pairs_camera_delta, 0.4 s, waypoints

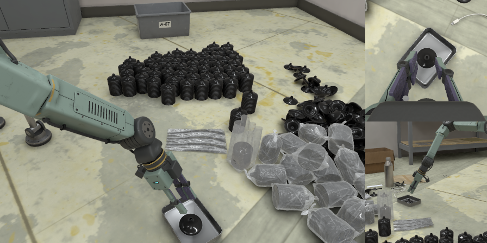R 4 220 724, 47 78 41, -33 59 -74, 36. Camera 730, 0 -79 -62

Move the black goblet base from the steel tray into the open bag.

position x=+15 y=+58 z=+34 rotation rx=+4.0 ry=-7.4 rz=+9.3 grip=-6
